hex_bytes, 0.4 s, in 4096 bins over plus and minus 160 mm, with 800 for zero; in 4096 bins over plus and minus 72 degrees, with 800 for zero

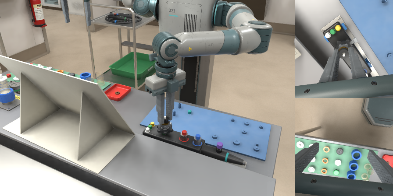R -364 389 1415, 0 100 0, 89 0 -45, 128. L 54 543 764, 0 100 0, 81 0 58, 24. Base. Camera 1520, -1 52 86, 100 1 0

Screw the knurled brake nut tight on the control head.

800800800800800800000800800800803801D50FFF800800800
